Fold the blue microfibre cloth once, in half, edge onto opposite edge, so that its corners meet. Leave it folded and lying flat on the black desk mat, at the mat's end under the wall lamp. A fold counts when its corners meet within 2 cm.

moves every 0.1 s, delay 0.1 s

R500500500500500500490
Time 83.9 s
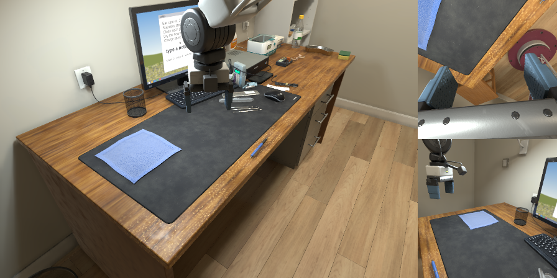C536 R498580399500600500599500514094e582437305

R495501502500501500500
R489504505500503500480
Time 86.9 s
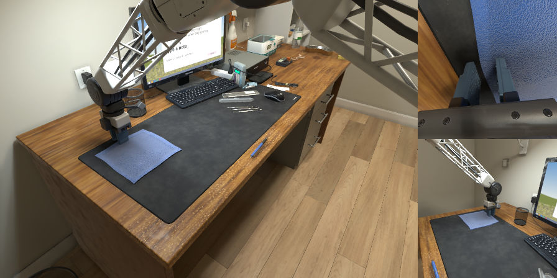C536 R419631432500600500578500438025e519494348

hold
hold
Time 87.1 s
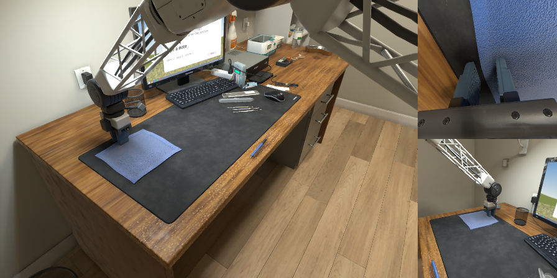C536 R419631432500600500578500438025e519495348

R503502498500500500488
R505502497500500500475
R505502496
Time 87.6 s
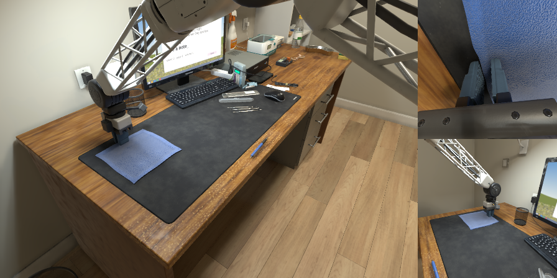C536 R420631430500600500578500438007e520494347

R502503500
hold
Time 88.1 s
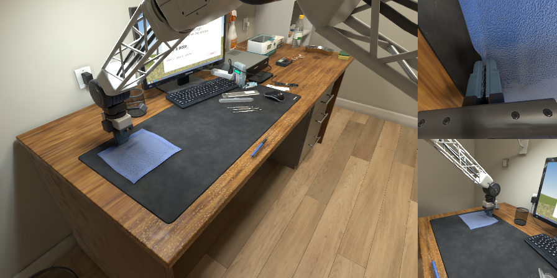C536 R421631430499600499579500438003e520493347

R512482491
R515484489
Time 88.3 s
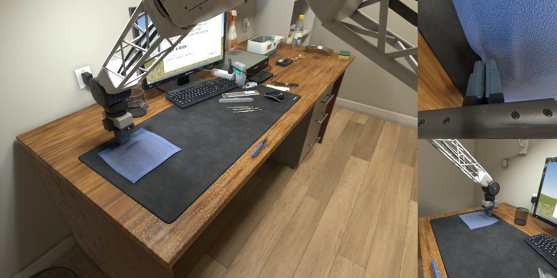C536 R423628429500600500579500438003e522490346

R518484486
R520487484
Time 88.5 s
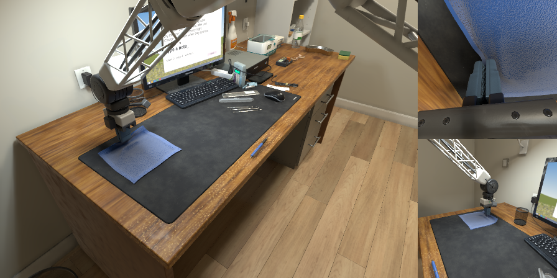C536 R426625426500600500579500438003e525486343

R522492483
R523498482
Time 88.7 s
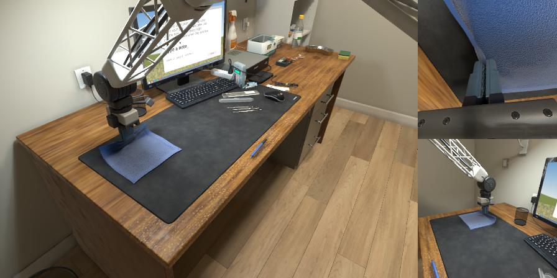C536 R430622423499600500579500438003e528481341

R524502481
R524503481
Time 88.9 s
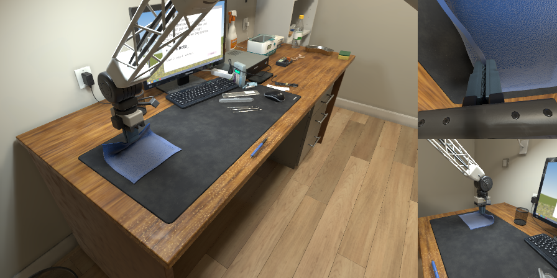C536 R434621420500600500579500438003e531477338

R524504481
R525504481
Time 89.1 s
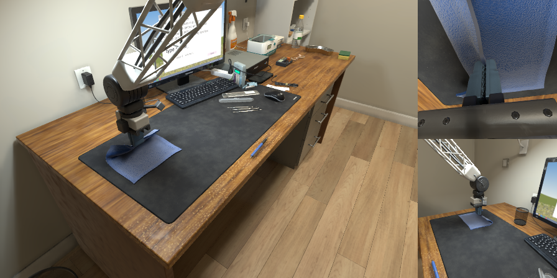C536 R440622415499600500579500438003e534474336

R524503482
R523503482
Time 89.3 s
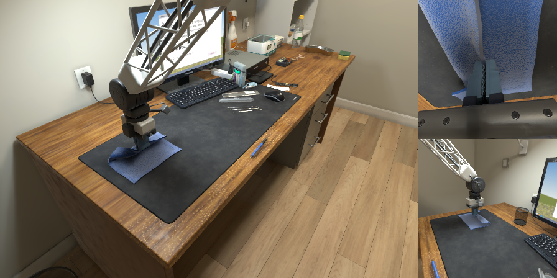C536 R446623410500600500579500438003e537471334

R522503482
R521501483
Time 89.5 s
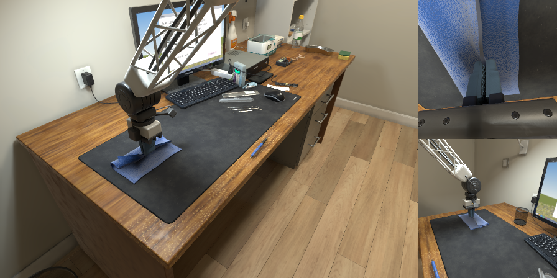C536 R450623407500600500579500438003e539468332

R517503487
R512505491
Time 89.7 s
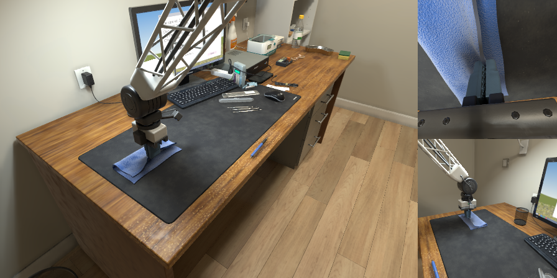C536 R454624404500600500579500438003e542466329

R508510494500500499500
R504511497
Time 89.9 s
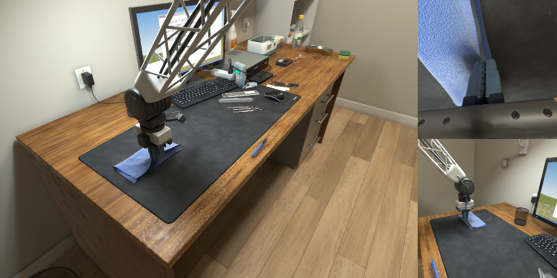C536 R458625400500600500578500438003e543465329

R502508498
hold
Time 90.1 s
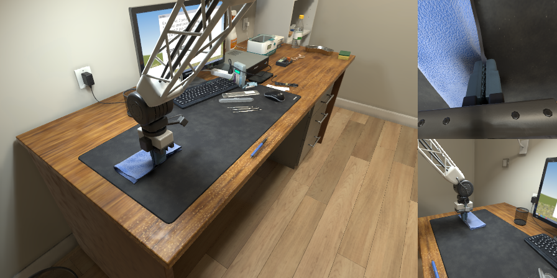C536 R459628400500600500579500438003e543466329

hold
R500500500500500500519
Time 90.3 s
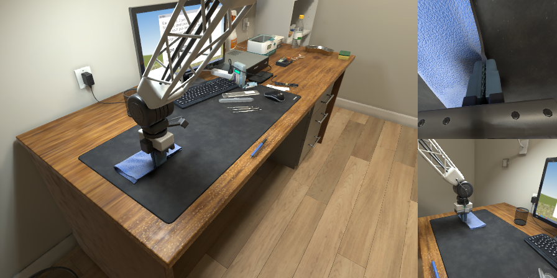C536 R460628399500600500579500438003e543466329

hold
hold
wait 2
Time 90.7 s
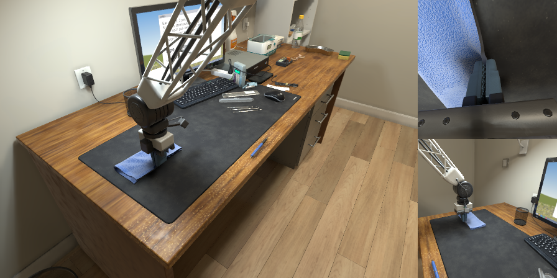C536 R460628399500600500579500438008e543466329

hold
R500498500500500500516
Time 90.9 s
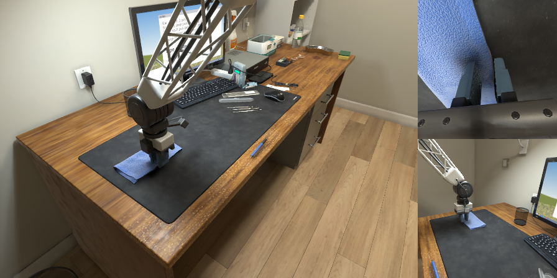C536 R460628399500600500579500438022e543466329

R501492499
R504482497500500500520
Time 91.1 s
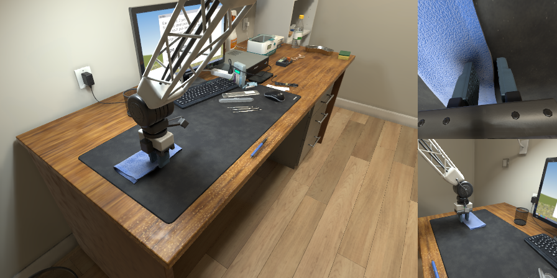C536 R460628399500600500579500438035e543466329

R510467492
R516456488500500500509
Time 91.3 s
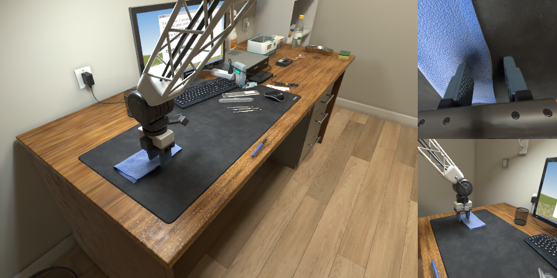C536 R460625399500600500579500438051e544464327

R518455486
R517461486
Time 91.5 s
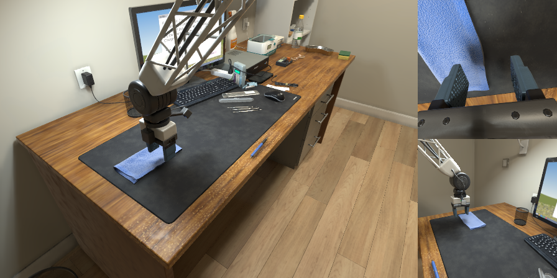C536 R464615396500600500579500438060e550458322

R512473490
R507484494
